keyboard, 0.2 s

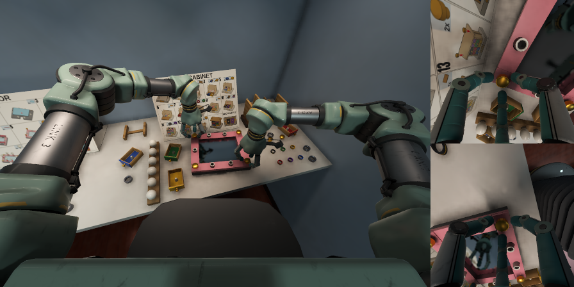R 139 511 337, 0 100 0, -64 0 -77, 35, tips 0 -26 147, 22 13 146, -22 13 146. L -104 511 487, 0 100 0, 87 0 -49, 36, tips 0 26 146, 22 -13 147, -22 -13 146. Base. Head 0 50. Camera 1377, 0 77 64, 100 0 0

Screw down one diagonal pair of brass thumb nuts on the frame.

R> f6 L> f6
